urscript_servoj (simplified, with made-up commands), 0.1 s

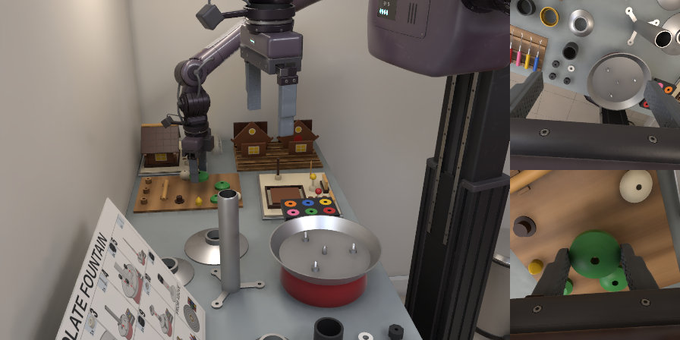R joints 42 58 -70 71 -60 -15 130, 441 -414 56, 0 0 -100, -58 -81 0, 54. L joints 131 35 -123 106 -73 29 156, 475 170 426, 0 0 -100, 0 -100 0, 110. Torso joints 866. Base. Camera 741 804 665, -32 -84 -43, -93 36 0
right: servoj([0.7249, 1.0129, -1.2174, 1.2438, -1.0518, -0.2622, 2.2721])
right: rq_move(130)
left: servoj([2.2794, 0.6048, -2.1520, 1.8523, -1.2782, 0.5037, 2.7237])
left: rq_move(0)
set_torso([0.866])
set_base([0.000, 0.000, 0.0000])

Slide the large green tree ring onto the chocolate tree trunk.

right: servoj([0.6240, 1.2102, -1.1805, 1.5618, -1.0399, -0.2872, 2.3987])
right: rq_move(141)
set_base([0.000, 0.000, -0.0001])
